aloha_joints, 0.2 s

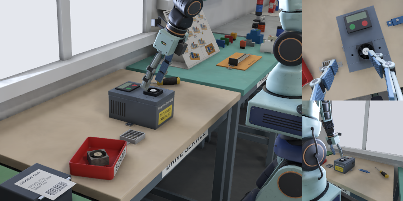R joints -6 6 32 131 -35 30 64, 408 199 163, 39 1 -92, 2 -100 0, 80. Torso joints 380. Base. Camera -253 1296 593, 48 -80 -36, -85 -53 3
[-0.101, 0.106, 0.556, 2.285, -0.613, 0.516, 1.121, 0.58, 0.380, 0.000, 0.000, 0.000]

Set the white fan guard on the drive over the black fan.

[-0.201, 0.177, 0.589, 2.198, -0.637, 0.611, 1.237, 0.59, 0.380, 0.000, 0.000, 0.000]
